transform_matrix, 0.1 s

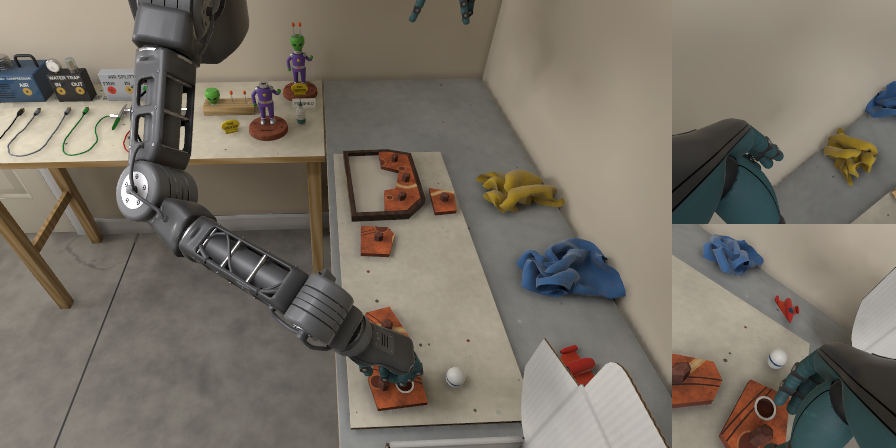R 425 -675 79, 0 -1 -100, 100 0 0, 37, tips 15 20 124, 24 73 125, 6 73 125, -10 40 66. L 532 3 412, 0 0 -100, -100 0 0, 96, tips 15 12 123, 21 -106 124, 4 -106 125, -13 -107 122. Base. Camera 362 -1014 762, -4 71 -71, 100 6 0
right matrix: -0.001 1.000 -0.003 0.425 1.000 0.001 -0.005 -0.675 -0.005 -0.003 -1.000 0.079; gripper: 0.037; thumb: 0.015 0.020 0.124; index: 0.024 0.073 0.125; middle: 0.006 0.073 0.125; ring: -0.010 0.040 0.066
left matrix: 0.001 -1.000 0.000 0.532 -1.000 -0.001 0.000 0.003 0.000 0.000 -1.000 0.412; gripper: 0.096; thumb: 0.015 0.012 0.123; index: 0.021 -0.106 0.124; middle: 0.004 -0.106 0.125; ring: -0.013 -0.107 0.122
base: 0.000 0.000 0.000

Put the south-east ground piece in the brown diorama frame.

right matrix: -0.001 1.000 -0.003 0.425 1.000 0.001 -0.005 -0.673 -0.005 -0.003 -1.000 0.063; gripper: 0.032; thumb: 0.015 0.023 0.124; index: 0.024 0.070 0.125; middle: 0.006 0.071 0.125
left matrix: 0.001 -1.000 -0.001 0.532 -1.000 -0.001 0.000 0.003 0.000 0.001 -1.000 0.412
